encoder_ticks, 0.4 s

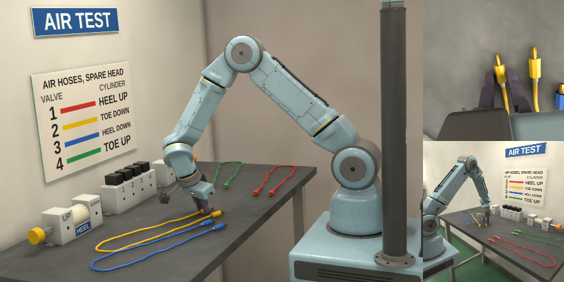R joints -3 39 11 110 -45 57 137, 508 36 837, -15 -30 -94, -90 44 0, 21. Torso joints 469. Base. Camera -247 1396 1346, 45 -87 -20, -89 -45 -7
2015,2491,2175,3299,1534,2691,3603,21,469,0,0,2048

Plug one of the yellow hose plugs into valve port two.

2014,2490,2175,3304,1534,2687,3607,0,469,0,0,2048
